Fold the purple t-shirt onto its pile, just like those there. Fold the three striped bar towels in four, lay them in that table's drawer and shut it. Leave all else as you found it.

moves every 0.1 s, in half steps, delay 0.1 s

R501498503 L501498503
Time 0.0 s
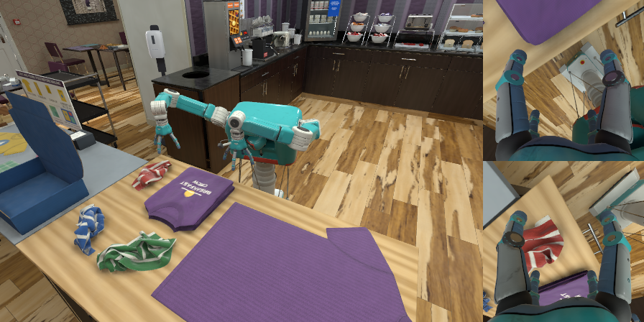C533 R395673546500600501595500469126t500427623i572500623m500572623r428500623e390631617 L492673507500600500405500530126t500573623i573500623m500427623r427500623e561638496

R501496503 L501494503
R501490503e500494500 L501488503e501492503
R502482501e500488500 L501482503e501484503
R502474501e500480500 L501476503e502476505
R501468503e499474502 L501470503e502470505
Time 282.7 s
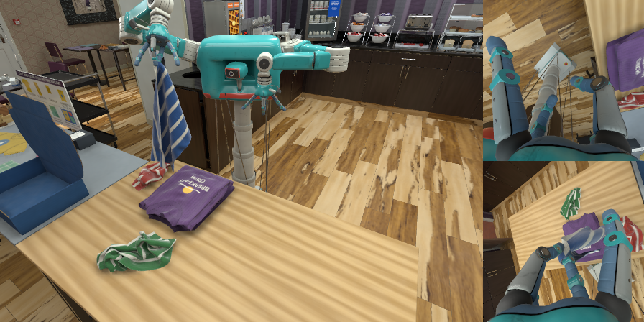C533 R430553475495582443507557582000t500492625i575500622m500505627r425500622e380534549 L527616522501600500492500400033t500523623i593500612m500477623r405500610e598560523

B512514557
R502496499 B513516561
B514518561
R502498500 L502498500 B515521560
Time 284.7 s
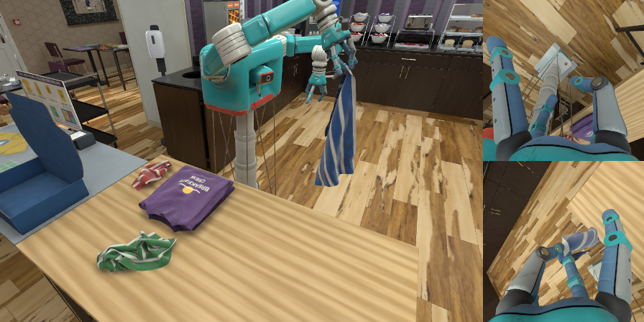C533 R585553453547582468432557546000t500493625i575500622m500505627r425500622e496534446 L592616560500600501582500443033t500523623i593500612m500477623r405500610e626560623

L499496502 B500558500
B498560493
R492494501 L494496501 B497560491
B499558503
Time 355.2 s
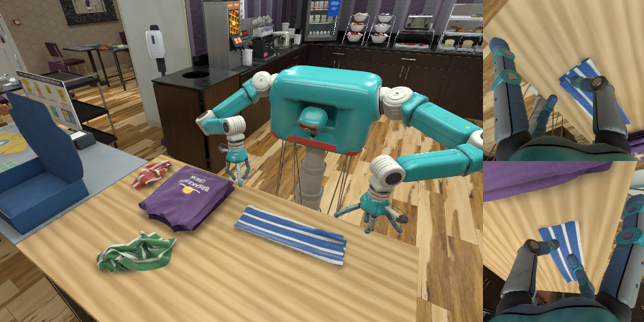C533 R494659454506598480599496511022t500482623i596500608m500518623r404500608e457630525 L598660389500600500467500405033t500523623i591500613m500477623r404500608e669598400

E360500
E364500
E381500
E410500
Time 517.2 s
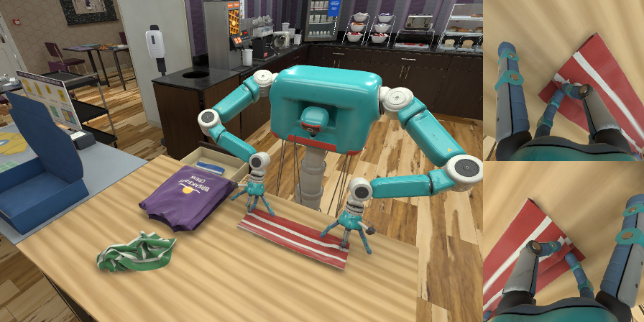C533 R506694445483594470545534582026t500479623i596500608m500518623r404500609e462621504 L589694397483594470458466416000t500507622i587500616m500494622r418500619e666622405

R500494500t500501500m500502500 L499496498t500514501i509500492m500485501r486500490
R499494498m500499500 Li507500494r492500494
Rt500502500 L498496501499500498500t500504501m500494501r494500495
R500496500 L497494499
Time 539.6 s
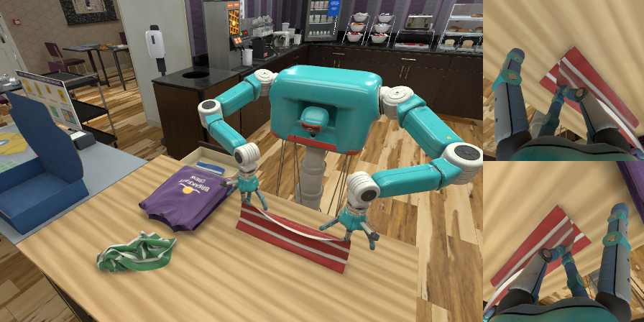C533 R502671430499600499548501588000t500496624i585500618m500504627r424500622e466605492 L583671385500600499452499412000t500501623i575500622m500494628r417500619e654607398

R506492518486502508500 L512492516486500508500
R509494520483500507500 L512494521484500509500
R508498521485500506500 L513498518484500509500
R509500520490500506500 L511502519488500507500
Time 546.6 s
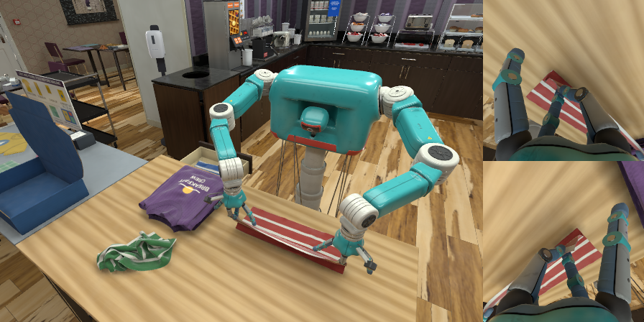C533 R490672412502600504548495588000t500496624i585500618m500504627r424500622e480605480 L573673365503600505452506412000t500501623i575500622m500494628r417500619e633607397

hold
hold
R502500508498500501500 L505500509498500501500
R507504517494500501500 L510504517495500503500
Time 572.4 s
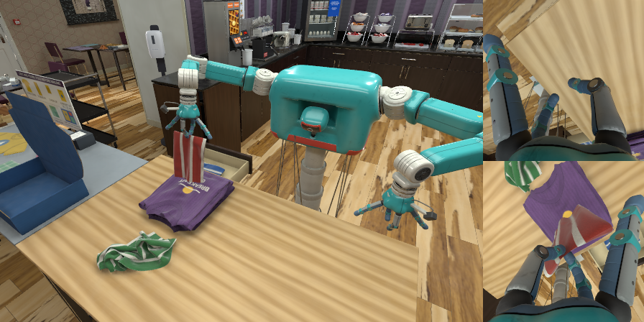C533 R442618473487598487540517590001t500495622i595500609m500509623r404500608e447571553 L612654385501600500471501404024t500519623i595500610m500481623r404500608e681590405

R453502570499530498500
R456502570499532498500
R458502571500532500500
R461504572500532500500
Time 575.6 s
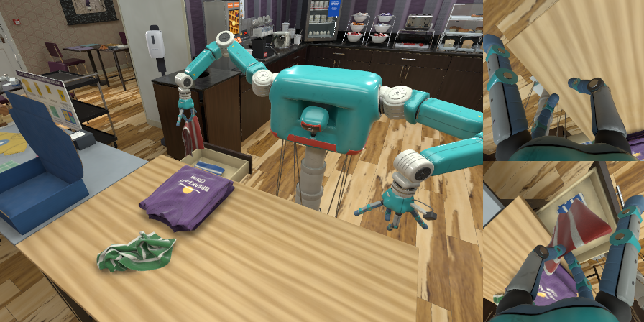C533 R423646568495600501594505468001t500495622i595500609m500509623r404500608e479556600 L612654385501600500471501404024t500519623i595500610m500481623r404500608e680590405

E482501
E453502
R501498502 E419503
E389504
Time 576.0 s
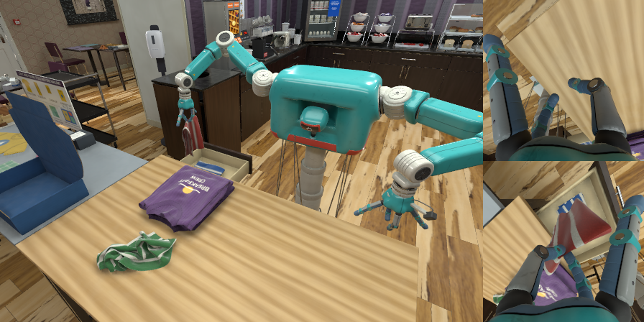C533 R423646568495600501595505468001t500495622i595500609m500509623r404500608e479556600 L612654385500600500471500404024t500519623i595500610m500481623r404500608e681590405

E368504
E360504
E365504
E384504
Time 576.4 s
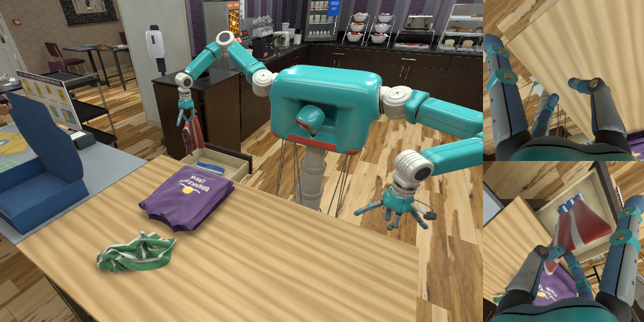C533 R423646568495600501595505468001t500495622i595500609m500509623r404500608e479556600 L612654385501600500471500404024t500519623i595500610m500481623r404500608e681590405

E413503
hold
hold
hold
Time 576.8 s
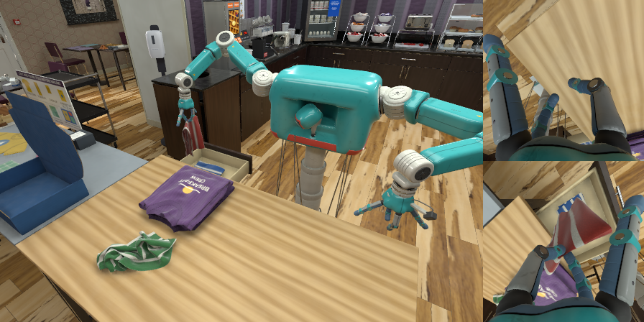C533 R423646568495600501595505468001t500495622i595500609m500509623r404500608e479556600 L612654385500600500471500404024t500519623i595500610m500481623r404500608e681590405

hold
hold
hold
hold
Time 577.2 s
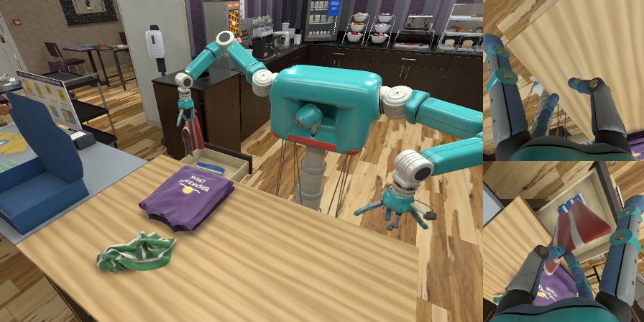C533 R423646568495600501595505468001t500495622i595500609m500509623r404500608e479556600 L612654385500600500471500404024t500519623i595500610m500481623r404500608e681590405

hold
hold
hold
hold
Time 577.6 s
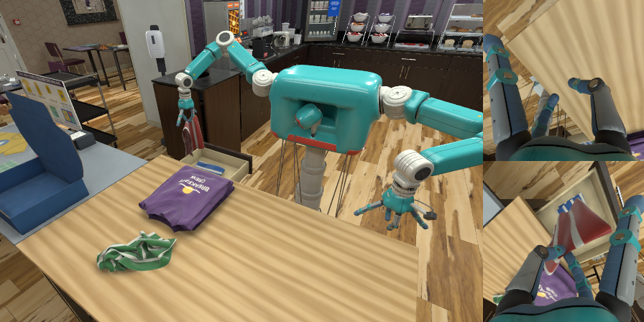C533 R423646568495600501595505468001t500495622i595500609m500509623r404500608e479556600 L612654385500600500471500404024t500519623i595500610m500481623r404500608e680590405

hold
hold
hold
hold
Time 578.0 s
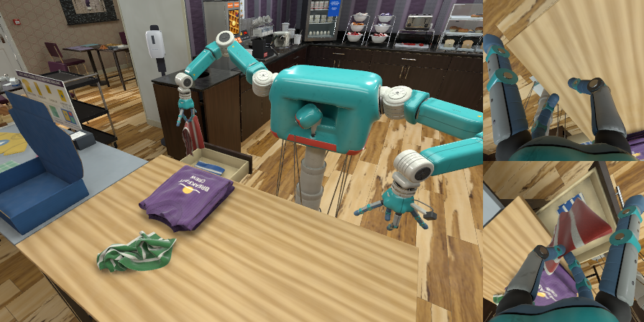C533 R423646568495600501595505468001t500495622i595500609m500509623r404500608e479556600 L612654385500600500471500404024t500519623i595500610m500481623r404500608e680590405

hold
hold
hold
hold
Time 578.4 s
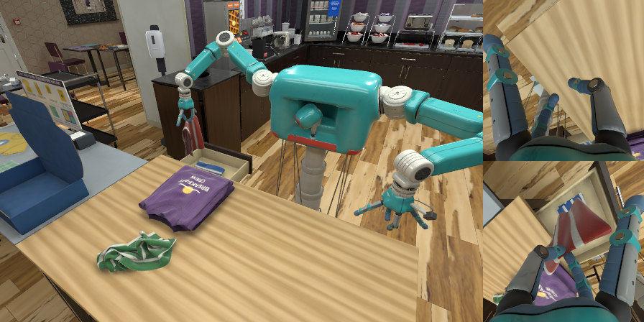C533 R423646568495600501595505468001t500495622i595500609m500509623r404500608e479556600 L612654385500600500471500404024t500519623i595500610m500481623r404500608e680590405

hold
hold
hold
hold
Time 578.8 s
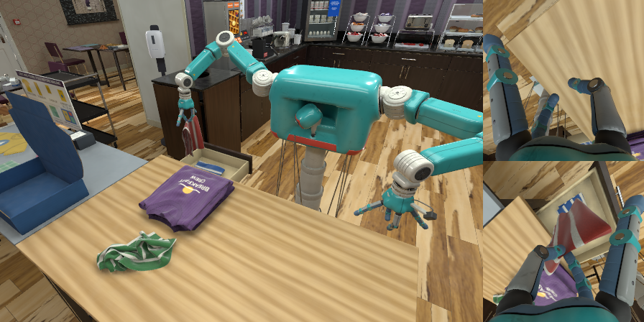C533 R423646568495600501595505468001t500495622i595500609m500509623r404500608e479556600 L612654385500600500471500404024t500519623i595500610m500481623r404500608e680590405

hold
hold
R492500510500504500500
R484504522500506500500
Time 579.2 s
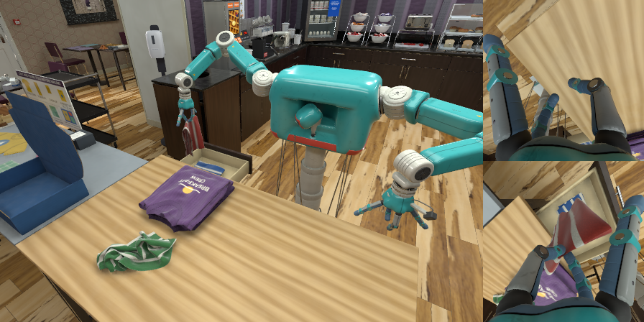C533 R422647569495600501594505467001t500495622i595500609m500509623r404500608e479556600 L612654385500600500471500404024t500519623i595500610m500481623r404500608e681590405

R476506530500510502500
R470508536500512502500
R468510536502512502500
R468512534502512502500
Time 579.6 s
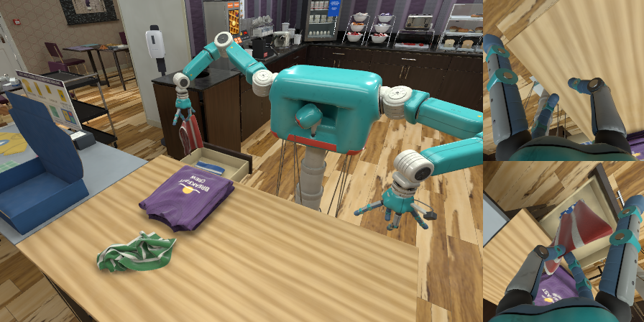C533 R416649576494600502591506459001t500495622i595500609m500509623r404500608e477557598 L612654385500600500471500404024t500519623i595500610m500481623r404500608e681590405

R466514532502512502500
R464514532502512502500e480520492
R464514528500512502500
R462514524500510502500
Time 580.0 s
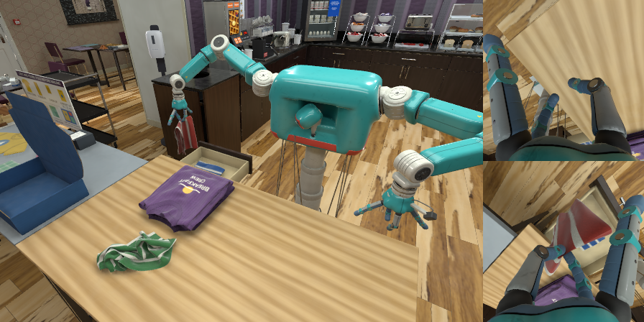C533 R409652583493600504587508451001t500495622i595500609m500509623r404500608e472561596 L612654385500600500471501404024t500519623i595500610m500481623r404500608e681590405

R460516524502506502500
R456518526
R456520526
R458522522500500502500
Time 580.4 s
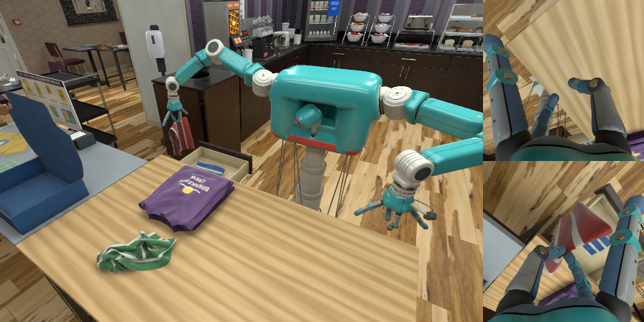C533 R399657588493600505586509449001t500495622i595500609m500509623r404500608e465565591 L612654385500600500471500404024t500519623i595500610m500481623r404500608e681590405

R470526516
R486530510502500502500
R500538502
R510546496
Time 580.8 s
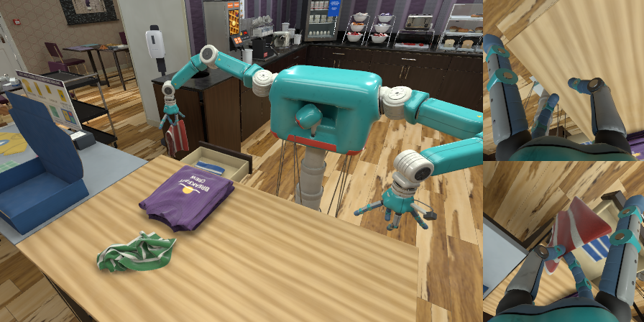C533 R395664590491599505585510449001t500495622i595500609m500509623r404500608e459570586 L612654385500600500471500404024t500519623i595500610m500481623r404500608e681590405

R518544492500500502500
R522534488
R530526484502500502500
R538522482502500502500
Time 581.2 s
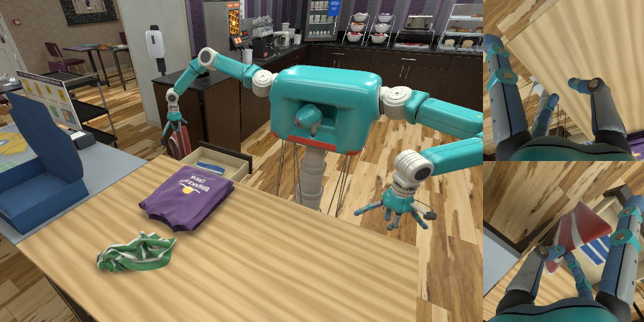C533 R400672588490599506585511449001t500495622i595500609m500509623r404500608e459570585 L612654385501600500471501404024t500519623i595500610m500481623r404500608e681590405

R542518478502500504500
R544518478
R542520478502500504500
R540520480502500506500
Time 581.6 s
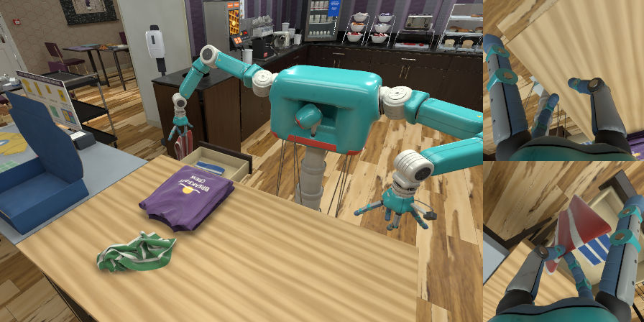C533 R408677584488599507585514449001t500495622i595500609m500509623r404500608e461569587 L612654385501600500471501404024t500519623i595500610m500481623r404500608e681590405

R538522480502500506500
R538522480504500506500
R538524480504500506500
R538524480504502506500
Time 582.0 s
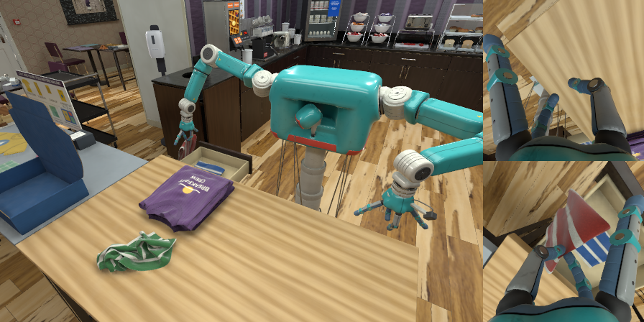C533 R417682578483598510584520450001t500495622i595500609m500509623r404500608e461568587 L612654385501600500471500404024t500519623i595500610m500481623r404500608e681590405

R538524480504502506500
R536526480504500506500
R534528482504500508500
R534528482504500508500
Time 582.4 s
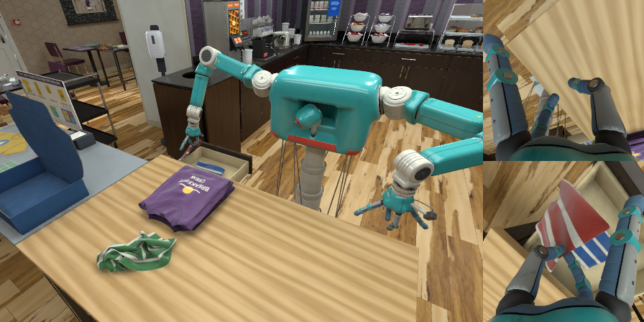C533 R425689574478597513583525451001t500495622i595500609m500509623r404500608e459570585 L612654385500600500471500404024t500519623i595500610m500481623r404500608e681590405

R534528482504500508500
R534528482504500508500
R534530482504502508500
R534532482504502508500
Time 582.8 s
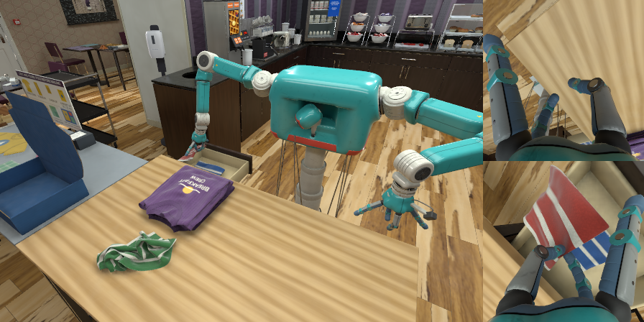C533 R432695570473595516582531451001t500495622i595500609m500509623r404500608e455575582 L612654385500600500471500404024t500519623i595500610m500481623r404500608e681590405

R532532482504500510500
R532530482504500510500
R534532482506500510500
R534532484506500510500e488556484
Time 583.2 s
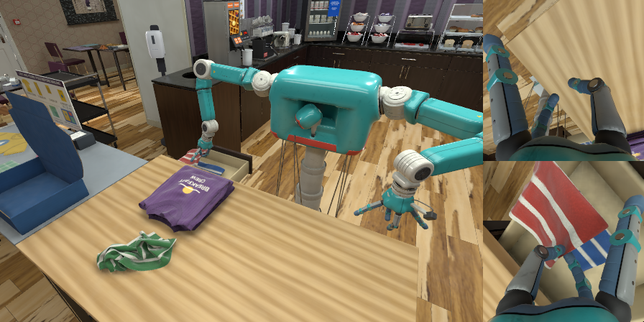C533 R439703566466592520579539453001t500495622i595500609m500509623r404500608e451584576 L612654385500600500471500404024t500519623i595500610m500481623r404500608e681590405

R532532484506500510500e492558490
R532534486506502510500e494560486
R532534482506500512500e496566484
R532534484506500512500e500568486
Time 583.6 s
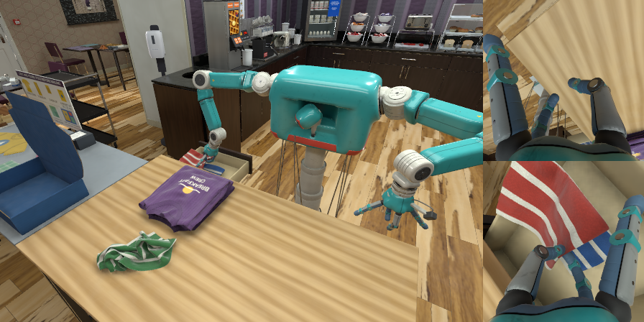C533 R446710562459588524575548455001t500495622i595500609m500509623r404500608e450597574 L612654385500600500471500404024t500519623i595500610m500481623r404500608e681590405

R532534486508500510500e504568490
R532532484508500510500e510572492
R532532484506500512500e516574496
R532532484506500512500e518572494
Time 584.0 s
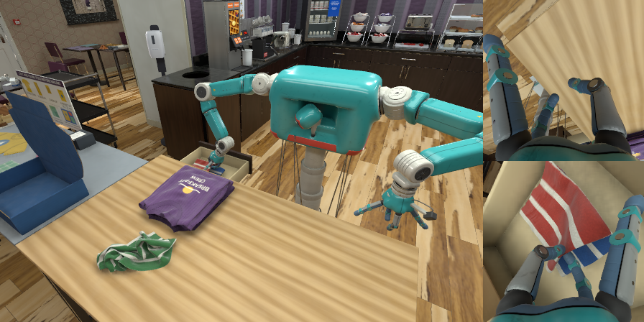C533 R452718559452583528571556458001t500495622i595500609m500509623r404500608e452612572 L612654385500600500471500404024t500519623i595500610m500481623r404500608e681590405

R530530484506502508500e518564490
R526524484506502506500
R522518488506500506500
R516512490
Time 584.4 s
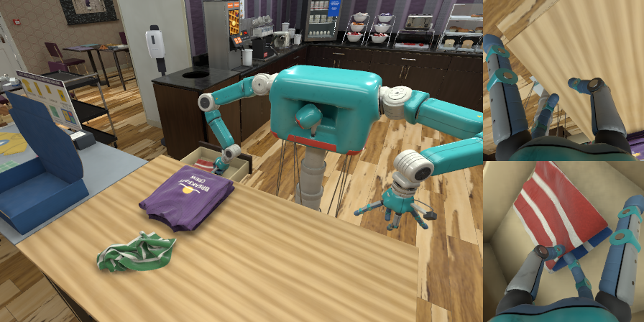C533 R458724555447579532568562460001t500495622i595500609m500509623r404500608e455624569 L612654385500600500471500404024t500519623i595500610m500481623r404500608e681590405

R508506496
R502500500
hold
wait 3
R500496500498500498500t500487501m500509500
